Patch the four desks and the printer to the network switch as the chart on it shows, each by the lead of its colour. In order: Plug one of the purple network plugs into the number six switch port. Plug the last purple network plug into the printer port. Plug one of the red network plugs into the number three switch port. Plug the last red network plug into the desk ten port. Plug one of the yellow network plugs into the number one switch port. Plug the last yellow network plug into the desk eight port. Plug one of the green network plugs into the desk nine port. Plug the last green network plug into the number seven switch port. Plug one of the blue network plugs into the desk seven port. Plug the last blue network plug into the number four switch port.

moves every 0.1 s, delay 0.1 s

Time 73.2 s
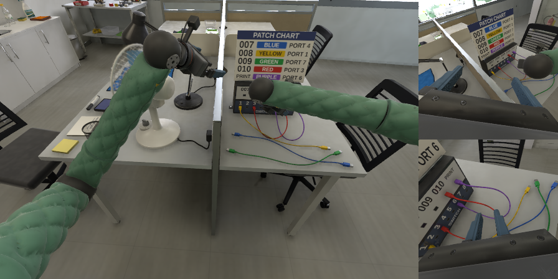C544 R584620421564568536548501412026e654575332 L505563412554541574565536433110e398630333

R532505483500520499500e503478501
R532507484500520499500e504483499
R533509484500519500500e505486497
R534512484500519500500e506486496
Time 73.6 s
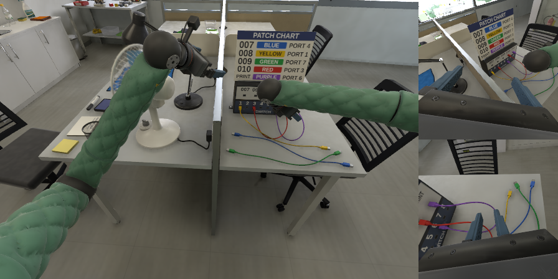C543 R598623415572567517522500403026e658566331 L505563412554541574565536433110e398630333

R535514484500519500500e505490496
R536518484500519500500e505495495
R538523483500518500500e504492496
R539527483500517500500e502485499
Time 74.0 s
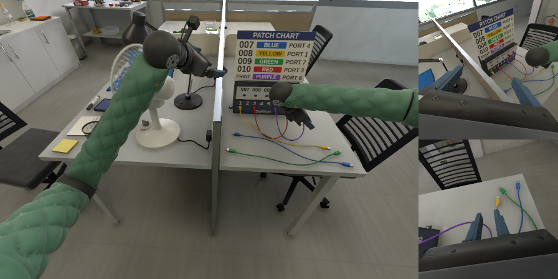C544 R612630409574567497495500400026e662561327 L505563412554541574565536433110e397630333

R531526487500513500500e500488501
R523523491500508500500e499499501
R513516494500504500500e498505502
R508512496
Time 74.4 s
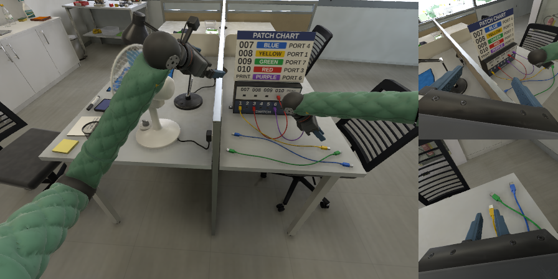C544 R626642403572567482476500403026e664556325 L505563412554541573565536433110e397630333

R503506498
R501499499
hold
hold
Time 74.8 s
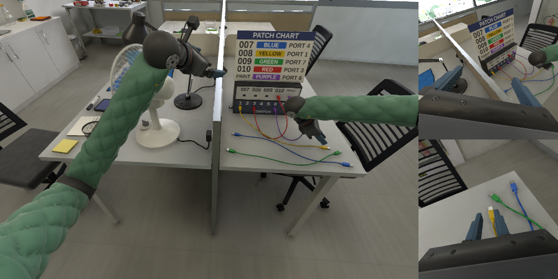C544 R628645403572567481475500403026e665557324 L505563412554541573565536433110e397630333

R503507496
R506516494500499500500
R506517494
R503512496500499500500
